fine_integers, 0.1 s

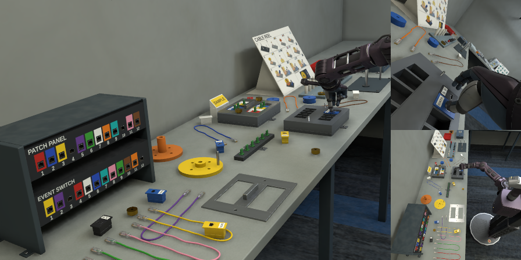R 569 -540 61, 3 -19 -98, 16 -97 19, 34, tips 12 17 104, 19 63 105, 5 63 105, -9 34 55, -18 33 50. Base. Camera -167 910 529, 67 -67 -32, -72 -69 -8
56948,-54034,6086,29393,2397,155,3353,1242,1704,10440,1945,6300,10489,536,6333,10479,-859,3421,5511,-1767,3305,4956,0,0,0

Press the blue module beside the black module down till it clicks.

56751,-54072,4536,29395,2419,87,3508,1283,1556,10484,1943,6341,10490,537,6374,10481,-865,3445,5511,-1770,3310,4942,2,18,-4
